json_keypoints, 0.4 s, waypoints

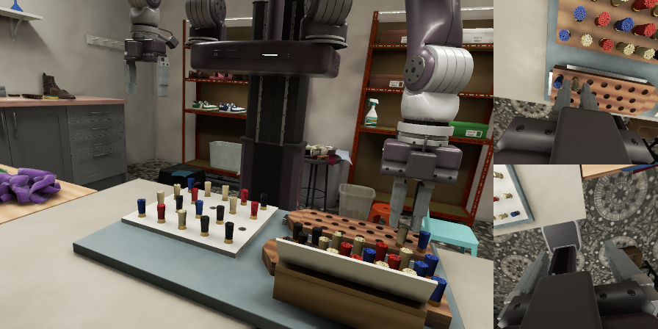R 318 -200 249, 0 0 -100, 0 -100 0, 94. L 428 424 85, 1 1 -100, 1 -100 -1, 19. Base. Camera 915 362 270, -88 -39 -25, -42 91 6
{"right": {"points": [317.9, -200.1, 368.7, 317.7, -143.3, 248.6, 317.7, -257.3, 248.7]}, "left": {"points": [426.8, 423.7, 205.4, 428.5, 404.7, 85.3, 428.1, 444.0, 85.5]}, "base": [0.0, 0.0, 0.000]}

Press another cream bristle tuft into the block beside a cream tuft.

{"right": {"points": [318.0, -200.0, 368.5, 317.6, -143.2, 248.4, 317.6, -257.2, 248.6]}, "left": {"points": [429.1, 368.6, 227.7, 429.5, 345.7, 107.8, 429.1, 391.0, 107.7]}}
